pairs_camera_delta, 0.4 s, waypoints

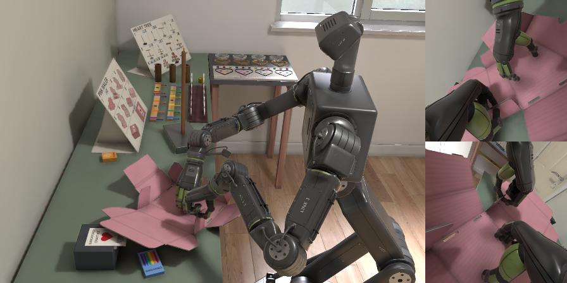R -67 213 1577, -4 88 48, -27 45 -85, 72, tips 15 3 124, 21 90 125, 5 90 125, -12 91 122, -27 89 109. L -48 242 1439, -12 93 34, 89 25 -37, 0, tips 18 -38 106, 19 -52 108, 7 -43 68, -10 -40 61, -21 -40 55. Base. Camera 1755, 4 -87 -49

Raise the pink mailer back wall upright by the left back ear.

R: position x=-4 y=-3 z=+8 rotation rx=-0.1 ry=+5.2 rz=+2.6 grip=-1 thumb thumb_x=+0 thumb_y=+1 thumb_z=+0 index index_x=+0 index_y=+0 index_z=+0 middle middle_x=+0 middle_y=+1 middle_z=+1 ring ring_x=+0 ring_y=+0 ring_z=+1 little little_x=-1 little_y=+3 little_z=-1 | L: position x=-14 y=-7 z=+8 rotation rx=-0.2 ry=+5.3 rz=+2.8 grip=+1 thumb thumb_x=+3 thumb_y=-22 thumb_z=-16 index index_x=+5 index_y=+21 index_z=-18 middle middle_x=+0 middle_y=+0 middle_z=-4 ring ring_x=+0 ring_y=-1 ring_z=-4 little little_x=+0 little_y=-1 little_z=-3 | base forward=+0 left=+0 turn_left=+0.0
